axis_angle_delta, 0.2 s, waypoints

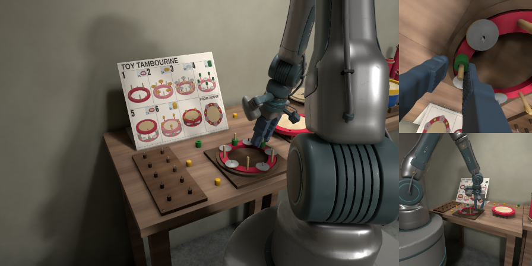R 471 -103 39, 21 16 -96, -48 88 4, 27. Camera -230 273 491, 85 -23 -48, -27 -96 -1

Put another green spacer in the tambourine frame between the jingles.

position: -0.1 0.1 3.7; rotation: 0.88 0.26 -0.39 0.7
